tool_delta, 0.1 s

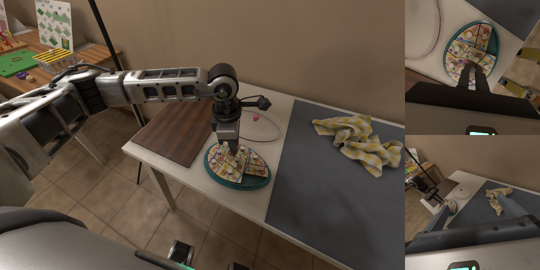R 471 91 78, -25 44 86, 96 0 27, 110. L 93 375 280, 25 97 -5, -20 0 -98, 14. Base. Head 17 49. Camera 476, 0 76 65, 100 0 0

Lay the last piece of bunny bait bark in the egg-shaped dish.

R500500500 L512509503495500518495 B500500500 E500500
